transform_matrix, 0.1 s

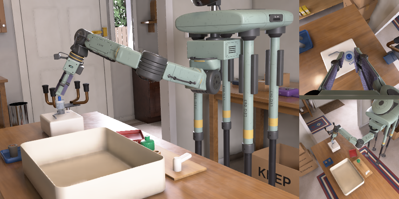R 709 -397 175, 39 -33 -86, -63 -77 1, 27. Base. Camera 1446 932 426, -67 -71 -20, -72 69 -5
matrix: 0.669 -0.634 0.388 0.709 -0.544 -0.773 -0.325 -0.397 0.507 0.006 -0.862 0.175; gripper: 0.027
base: 0.000 0.000 0.000

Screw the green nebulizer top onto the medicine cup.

matrix: 0.712 -0.591 0.379 0.702 -0.510 -0.806 -0.299 -0.365 0.482 0.020 -0.876 0.195; gripper: 0.061
